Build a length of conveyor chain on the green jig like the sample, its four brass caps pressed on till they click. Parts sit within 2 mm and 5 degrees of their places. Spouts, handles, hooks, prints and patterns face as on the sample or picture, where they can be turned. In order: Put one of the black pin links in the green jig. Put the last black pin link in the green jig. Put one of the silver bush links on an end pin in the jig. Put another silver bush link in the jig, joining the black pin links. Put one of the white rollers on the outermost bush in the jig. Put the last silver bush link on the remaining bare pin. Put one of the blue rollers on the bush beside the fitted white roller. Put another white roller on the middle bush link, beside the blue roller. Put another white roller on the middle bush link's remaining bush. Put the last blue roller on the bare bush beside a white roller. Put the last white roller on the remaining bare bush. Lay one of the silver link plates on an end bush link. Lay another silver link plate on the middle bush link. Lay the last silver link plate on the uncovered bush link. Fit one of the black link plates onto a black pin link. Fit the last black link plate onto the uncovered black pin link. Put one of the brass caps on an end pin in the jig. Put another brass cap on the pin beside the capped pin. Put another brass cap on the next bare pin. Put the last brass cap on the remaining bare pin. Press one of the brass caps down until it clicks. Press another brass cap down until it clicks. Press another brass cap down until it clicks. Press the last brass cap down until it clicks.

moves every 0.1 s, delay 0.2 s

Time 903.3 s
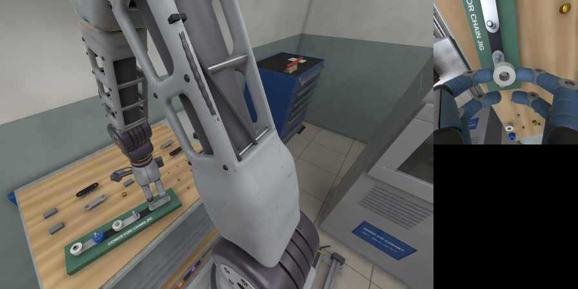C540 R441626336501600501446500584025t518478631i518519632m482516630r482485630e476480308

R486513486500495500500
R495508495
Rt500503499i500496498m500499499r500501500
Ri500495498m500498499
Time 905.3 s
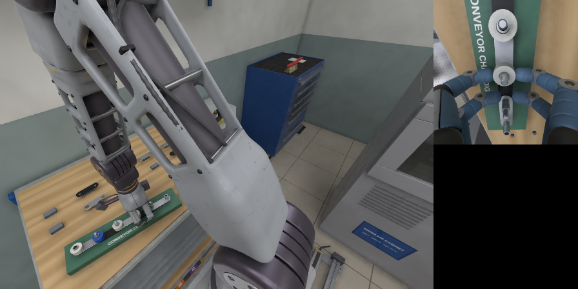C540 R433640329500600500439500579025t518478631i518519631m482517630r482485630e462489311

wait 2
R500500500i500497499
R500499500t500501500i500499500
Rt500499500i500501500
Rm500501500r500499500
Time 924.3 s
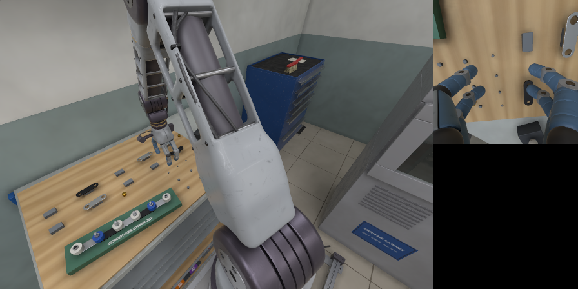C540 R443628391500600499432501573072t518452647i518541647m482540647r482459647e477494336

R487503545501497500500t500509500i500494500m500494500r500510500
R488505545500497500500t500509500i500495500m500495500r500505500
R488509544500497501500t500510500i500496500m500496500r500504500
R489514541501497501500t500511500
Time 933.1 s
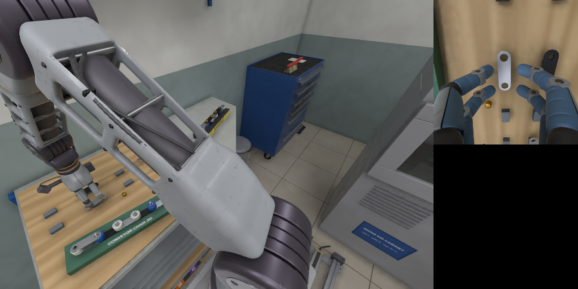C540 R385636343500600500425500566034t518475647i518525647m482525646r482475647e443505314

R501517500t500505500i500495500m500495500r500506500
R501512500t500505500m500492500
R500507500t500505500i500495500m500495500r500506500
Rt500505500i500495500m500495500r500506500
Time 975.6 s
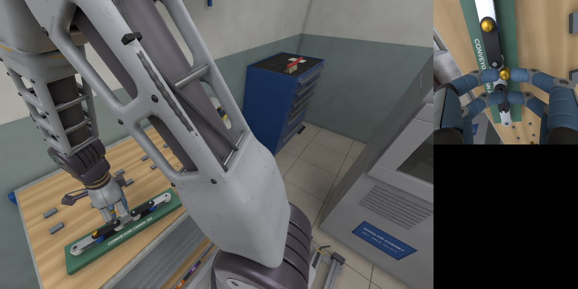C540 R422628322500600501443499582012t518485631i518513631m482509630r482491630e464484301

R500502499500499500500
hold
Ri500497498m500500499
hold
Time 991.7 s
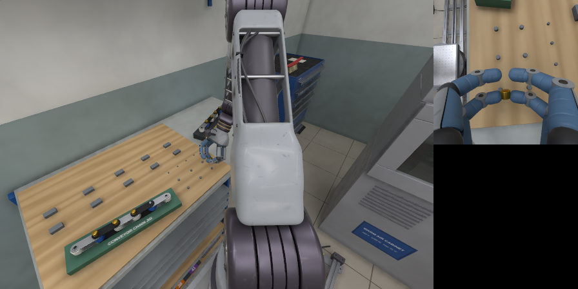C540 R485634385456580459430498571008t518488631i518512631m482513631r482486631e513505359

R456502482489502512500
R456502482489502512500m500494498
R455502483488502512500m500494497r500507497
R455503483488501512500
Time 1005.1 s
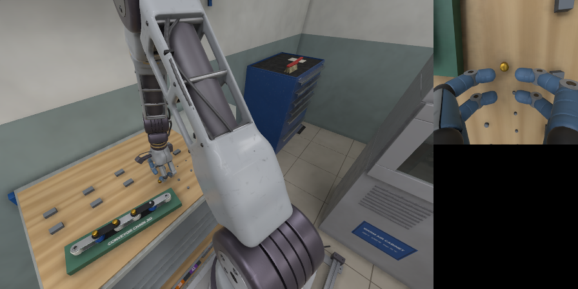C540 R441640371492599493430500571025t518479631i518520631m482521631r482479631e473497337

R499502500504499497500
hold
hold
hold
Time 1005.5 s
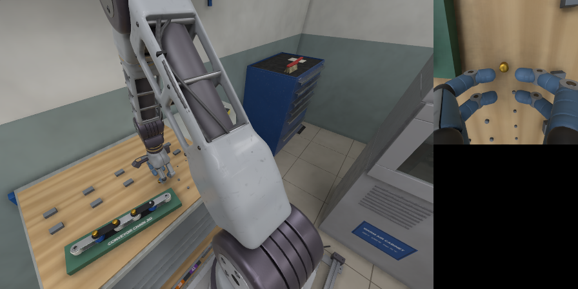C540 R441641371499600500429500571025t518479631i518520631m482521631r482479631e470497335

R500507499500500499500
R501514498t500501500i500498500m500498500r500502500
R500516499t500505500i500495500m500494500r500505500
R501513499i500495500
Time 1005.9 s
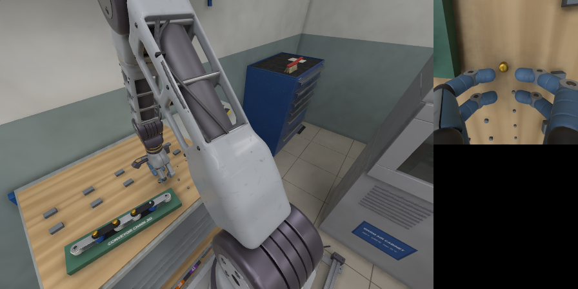C540 R441642371500600500429500570025t518479631i518520631m482521631r482479631e469498335

R500507500i500495500m500494499r500505500
Rt500503500i500495500m500495500r500505500
R500500500m500496500
Rt500503500r500503500
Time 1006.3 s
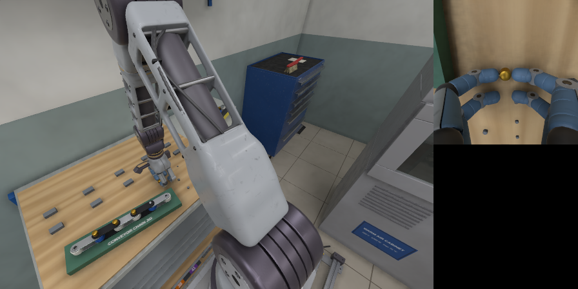C540 R441648370500600500429500570015t518484631i518515631m482515631r482485631e467501338

Rt500500498i500497498m500498498r500502498
Rt500503497i500493496m500494496r500505497
R500499500t500505496i500489494m500491494r500508495
R500493500500501500500i500491495
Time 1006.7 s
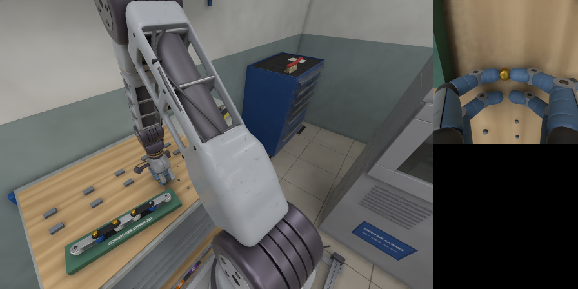C540 R441648370500600500429500570011t518485630i518512630m482510629r482489629e467501338

R500483499t500507497i500490495m500494497r500507497
R500469496500502500500m500495499
R501459491500503500500t500507497r500505499
R502459481500504500500t500506497i500491496m500497499r500503499
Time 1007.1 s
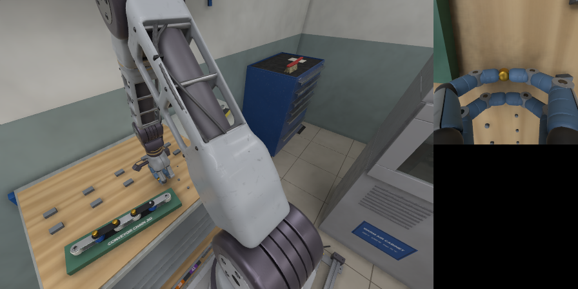C541 R441641370500600500430500572010t518486630i518511630m482506627r482494627e470496333

R503465470500504500500t500505498i500492497m500498500r500502499
R504477459500504500500t500504499i500494498m500500501r500501500
R505489451499504500500t500503499i500495498m500501501r500499500
R505500448499504500500t500502499i500496498m500502501r500499501
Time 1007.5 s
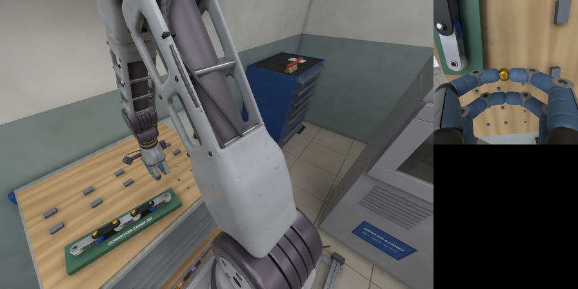C540 R442627360500600501434500575010t518486630i518512631m482506628r482493628e475487323

R506506451499504500500i500497499r500498501
R504512466t500502499m500502501
R502514482500502500500t500502499i500498499r500498501
R500510493m500502501
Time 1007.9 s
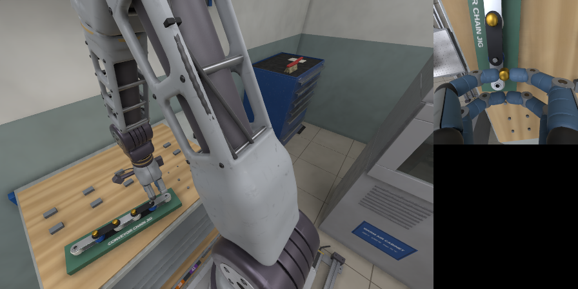C540 R444628339500600500438500579011t518485631i518512631m482508629r482491629e476481311

Rt500501499
hold
Rt500502499i500496498
R500501501t500503499i500495497m500498499r500502499
R500503501i500494497m500497498
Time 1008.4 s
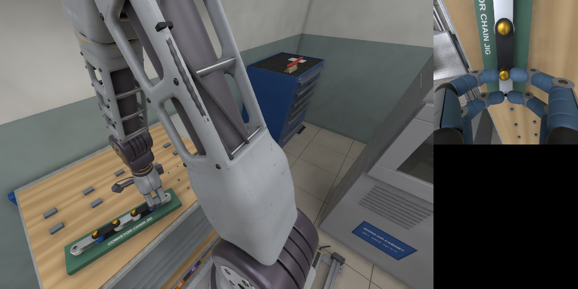C540 R444630337500600500439500580011t518485631i518512631m482509630r482490630e474482311

R500504501t500504498i500494497r500503498
R500505500r500502499
R500506500i500495498m500499500
R500505500t500503499
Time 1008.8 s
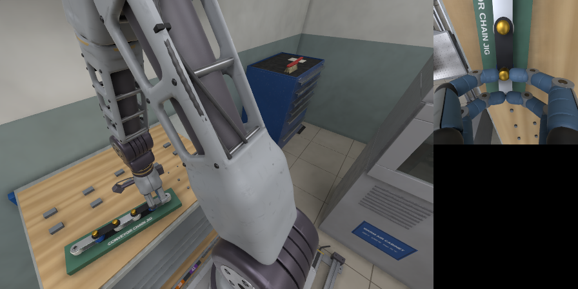C540 R444632337500600500439500579010t518485631i518512631m482507629r482492629e473483312

R500503500
R500503500i500496498m500500501r500499500
R500503500m500501501r500499501
Rt500502499i500497499
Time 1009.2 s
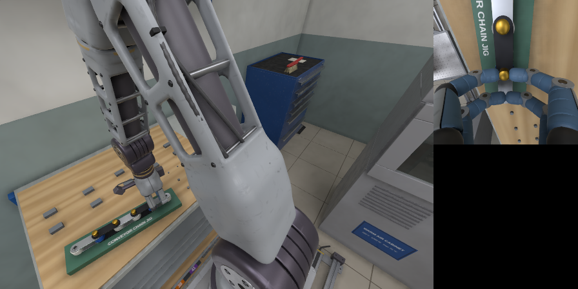C540 R444634337500600500439500580011t518485631i518512631m482507629r482492629e472484314

Rm500501500r500499501
R501501500m500501500
hold
Ri500498499
R500500500t500501500i500499500
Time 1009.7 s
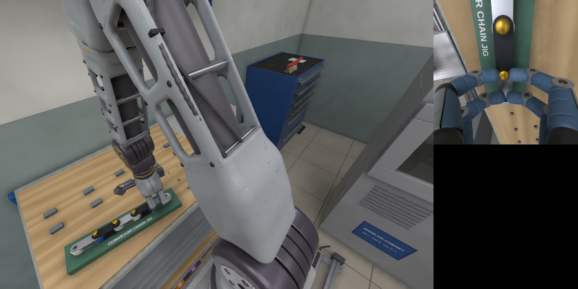C540 R444634337500600500439500580011t518485631i518512631m482508630r482491630e472484314

Rt500499500i500501500
Rr500499500
R500500500t500499500i500501500m500501500
R500499500t500498500i500501500m500502500r500498500
R500498500t500496500i500503500m500504500r500496500
R500495500t500495499i500506499m500509500r500492500
R500493500t500497500
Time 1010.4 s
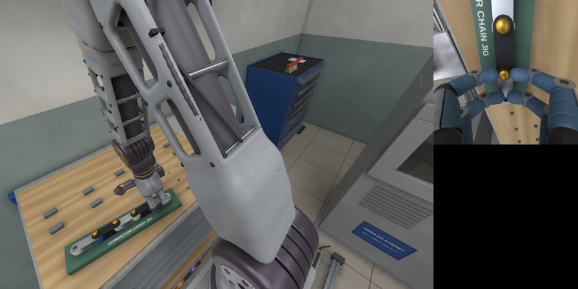C540 R444634337500600500439500580015t518483631i518514631m482509630r482490630e472484314

R500492500t500500499i500503500m500507501r500494501
R500491500t500506500i500497500m500498501r500502501
R500493500t500509500i500495500r500504501
R501497501t500507500i500495500m500495500r500505500
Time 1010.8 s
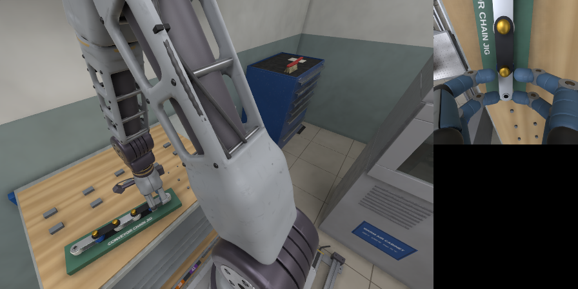C540 R445631337500600500439500579023t518479631i518519630m482517630r482483630e474483312

Rt500504500i500495500m500495500r500505500
Rt500503500i500495500m500495500r500505500
R500501500i500495500m500495500r500505500
R500503500t500503500i500495500m500495500r500505500
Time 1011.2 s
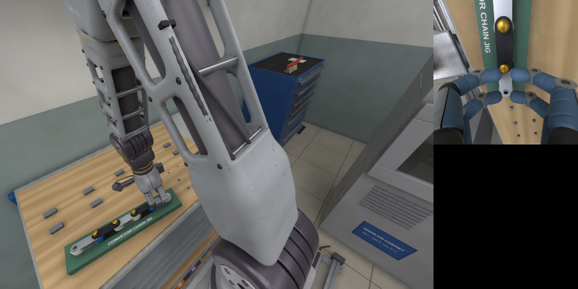C540 R445630337500600500439500580010t518488631i518514631m482513630r482487631e475482311

R500506500t500504500i500495500m500495500r500505500
R500509500t500504500i500495500m500495500r500505500
R500512500t500504500i500496500
R500515500t500502499i500495498m500494496r500506496
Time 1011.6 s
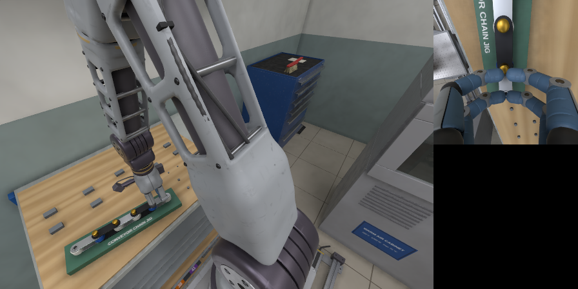C540 R445631337500600500439500580000t518492630i518507631m482507631r482493631e474483312

R501518500t500509495i500485491m500483488r500517487
R501520500500500499500t500515491i500476483m500475478r500526477
R501519499t500516492i500474483m500473476r500528475
Rt500515494i500474485r500527476
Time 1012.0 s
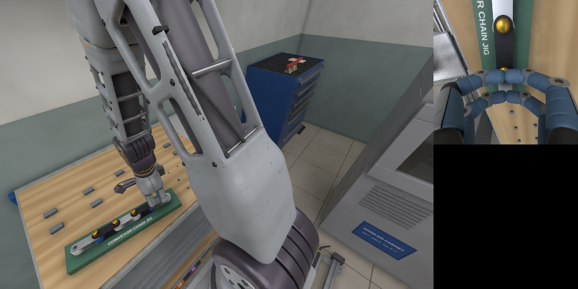C540 R444633337498600500439499579000t518494624i518506625m482505630r482495630e472484314

Ri500474486
hold
R501516500t500514494i500474487m500474478r500526477
R501509500t500510497i500480492m500480484r500520484
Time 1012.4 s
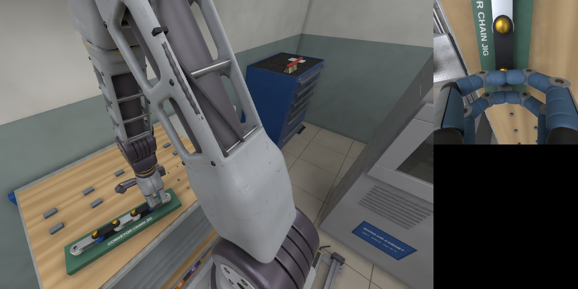C540 R444634337497600498439500579000t518495623i518507624m482505630r482495630e472484315

R501501499t500502503i500493501m500494495r500506495
R501495499t500496506i500504505m500504500r500495500
R500490498i500502504m500499501r500501501
R490490491t500501503i500498502
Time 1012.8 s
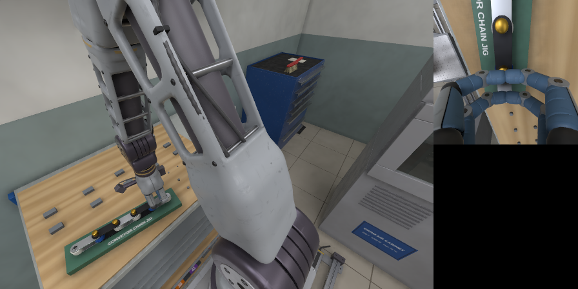C540 R444633337498600499439500580000t518494626i518505627m482505630r482495630e473484314

R479494484t500504501
R474499480t500503498i500495497m500495497r500506496
R476502481t500511492i500484488m500482487r500518487
R485507488t500517486i500475479m500473478r500527477
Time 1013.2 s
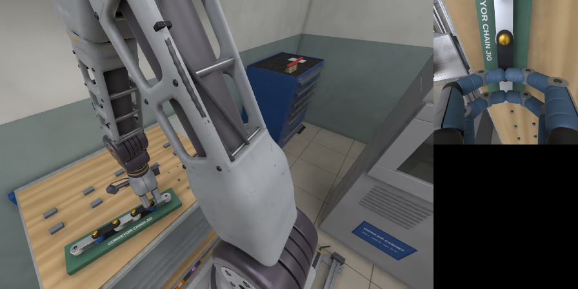C540 R440629334500600500439500579000t518493631i518506631m482506631r482493632e473482309

R494511496t500519485i500473477m500471475r500529475
R499513500t500516487i500476480m500474478r500526478
R500514500t500516488i500475480m500473478r500527478
R500518501t500517488i500474480m500472477r500528476
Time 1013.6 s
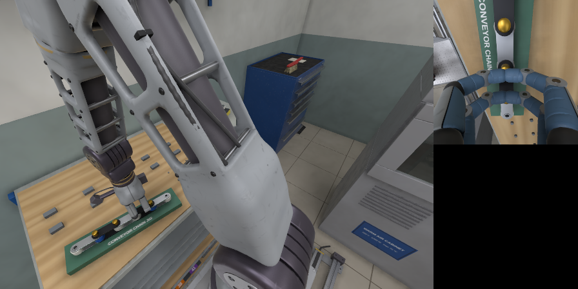C540 R434632329500600500439500579000t518495629i518505629m482505630r482495630e467484308

R501521501
R501520500t500517491i500474483
Rt500517493i500474485
hold
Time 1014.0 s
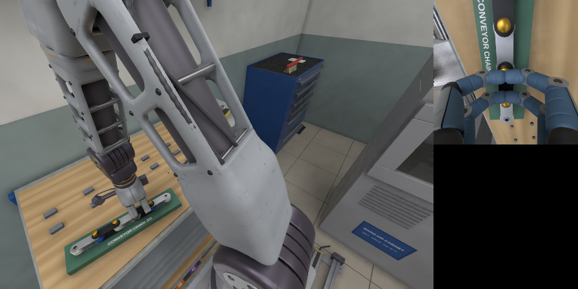C540 R433633329498600499439499579000t518494625i518506625m482505630r482495630e466485309

R501519501
R500518501t500516492i500474486m500473476
R500511501t500512496i500480492m500479484r500521483
R500503500t500503502i500494501m500493495r500507494
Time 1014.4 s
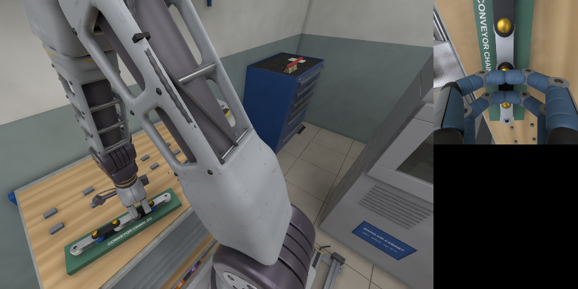C540 R433633329497600499439499579000t518494624i518506625m482505630r482495630e467485309

R500496500t500496505i500504505m500504500r500496500
R499490499i500503504m500499500r500501500
R490490492t500501502i500499502
R480494485t500504501i500497501
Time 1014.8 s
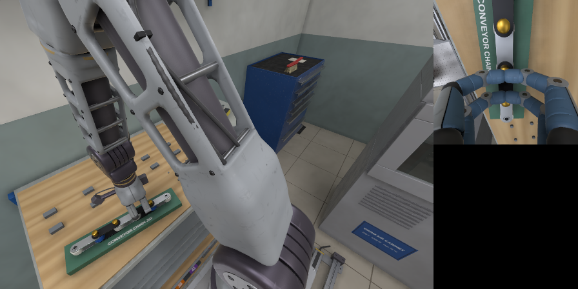C540 R434631328499600499439500579000t518492629i518506629m482506630r482493630e469483307

R474499481m500498500
R476502481t500506495i500489493m500488492r500512492
R484507488t500513489i500478483m500477483r500523483
R494511496t500519484i500472475m500471474r500529474
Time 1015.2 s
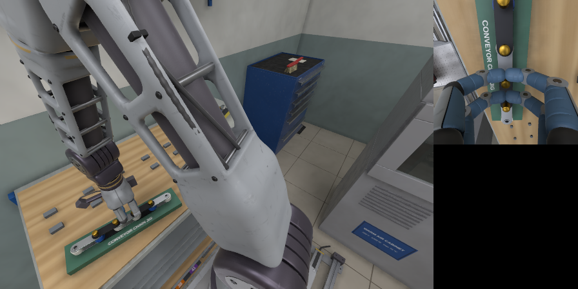C540 R427629323500600500439500579000t518494631i518507631m482506631r482493631e466484303

R499513500t500517487i500475479m500474478r500527478
R501515500i500475480m500473478r500527477
R501519500t500517488i500474479m500472476r500528476
R501521500i500473481
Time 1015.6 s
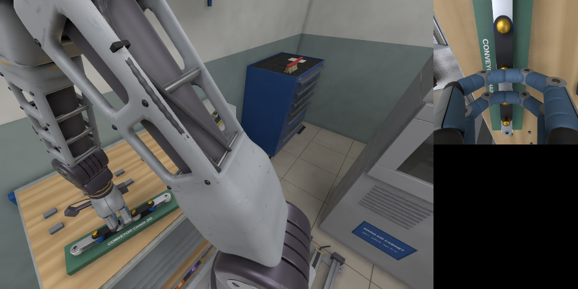C540 R422632320500600500439500579000t518495628i518505628m482504630r482495630e461486302

R501521500t500516491i500474483
hold
Rt500516493i500474485
hold
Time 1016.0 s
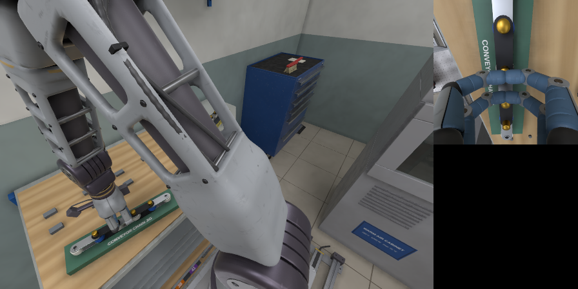C540 R422633320498600499439499579000t518495625i518506625m482504630r482495630e461487303

R501518500t500516493i500474486m500473477
R501511500t500512496i500480492m500479484r500522483
R501503500t500503502i500493501m500493495r500508494
R501496499t500496505i500504505m500505500r500496500
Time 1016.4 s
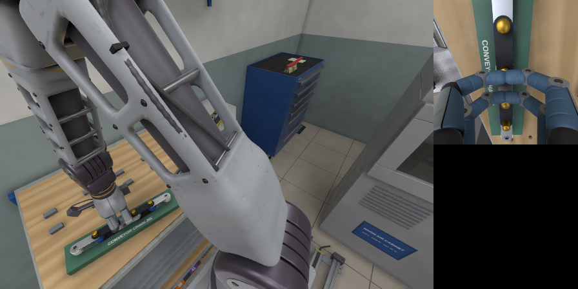C540 R422633320497600498439500579000t518495624i518506625m482504630r482495630e461487303

R499491498t500497504i500502504m500500501r500501500
R490490492t500501502i500499502
R480494485t500503499i500496498m500495497r500505497
R475499480t500511493i500484489m500483488r500517488
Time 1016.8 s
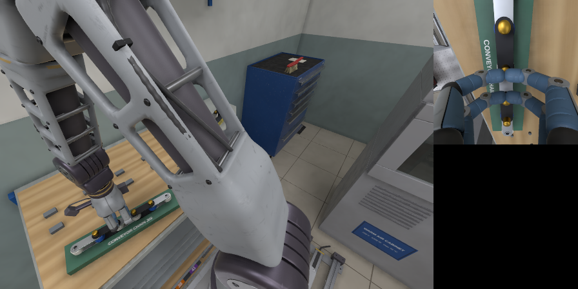C540 R422630320500600499439500580000t518492630i518507630m482507631r482493631e463485301

R476502481t500517487i500475479m500474478r500526478
R485507488t500518486i500474478m500472477r500528477
R494511496
R499513500t500515488i500476481m500475480r500525480
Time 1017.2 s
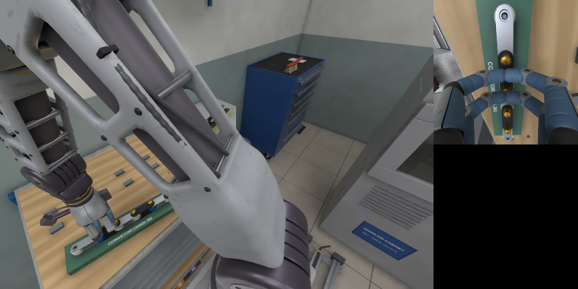C540 R412630312500600500439500579000t518495629i518505629m482505629r482495629e457487296

R500515500i500475481m500475479r500525479
R500518501t500517488i500474480m500473477r500527477
R501521501t500517490i500475482
R501521500
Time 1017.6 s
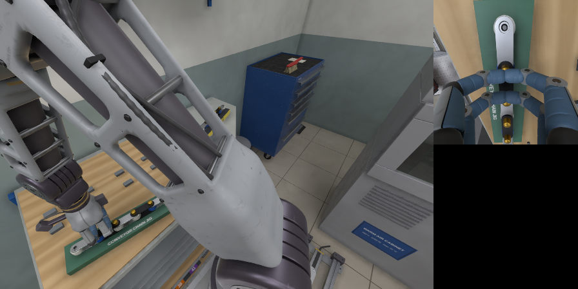C540 R411633312499600500439500579000t518494626i518505626m482505630r482495630e455489297

Rt500517492i500475485
Rt500517493
hold
R501518501t500516492i500475486
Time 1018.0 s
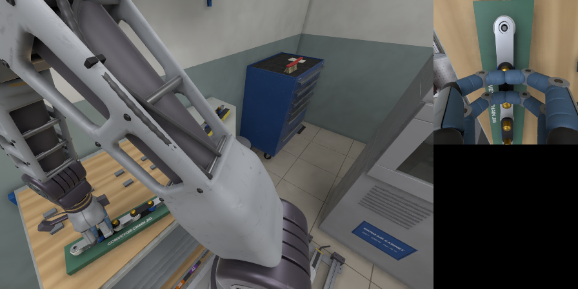C540 R411633312497600499439499579000t518494624i518506625m482505630r482495630e455489298

R501511501t500512496i500481492m500480484r500520485
R501503500t500503502i500494501m500493495r500507495
R500496500t500497505i500504505m500504500r500496500
R500489500t500495504i500506504m500506501r500494501
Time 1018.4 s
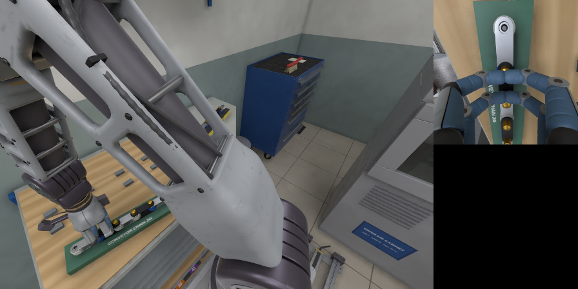C540 R411632312498600499439500579000t518494626i518505626m482505630r482495630e456488297

R500482500t500493502i500509502m500508500r500492501
R499477500t500491501i500510501m500510501r500490501
R496469498t500489501i500511500m500511500r500489500
R494461496t500489500i500512500m500512500r500488500
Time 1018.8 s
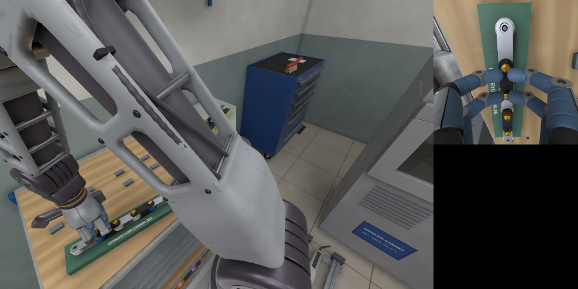C540 R411626312500600500439500579010t518487630i518513630m482513630r482487630e461485295

R494465495t500489500i500512500m500512500r500488500
R495476496t500489500i500512500m500512500r500488500
R496489498t500489504i500512504m500512504r500488504
Rt500489509i500512509m500512509r500488509
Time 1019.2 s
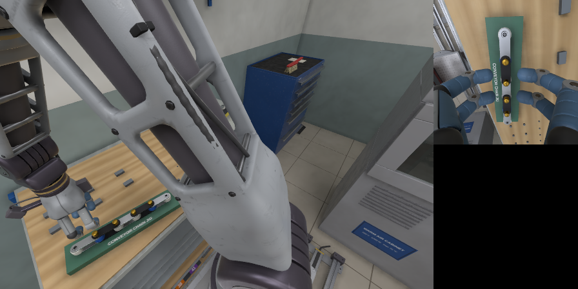C540 R409613310500600500439500579034t518474631i518525630m482525631r482475631e468480292

R500500500t500490512i500509512m500512513r500488513
Rt500491511i500508511m500511512r500489512
Rt500490507i500511508m500510507r500490507
Rt500490503i500512504m500510503r500490503
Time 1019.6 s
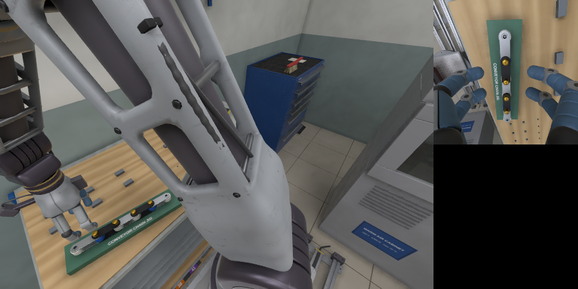C540 R409611310500600500439500579063t518460641i518539641m482541641r482459641e470479291

Rt500489501i500513502m500511501r500490501
Rt500488500i500512500m500511500r500489500
Rt500487500i500512500m500512500r500488500
Rt500488500i500511500m500511500r500488500
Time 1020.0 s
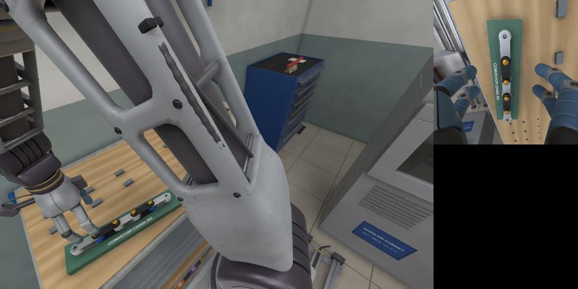C540 R409611310500600500439500579090t518448647i518553647m482553647r482447647e470479291

Rt500491500i500511500m500512500r500488500
Rt500489500i500511500m500511500r500489500
Ri500508500m500508500r500492500
Rr500496500
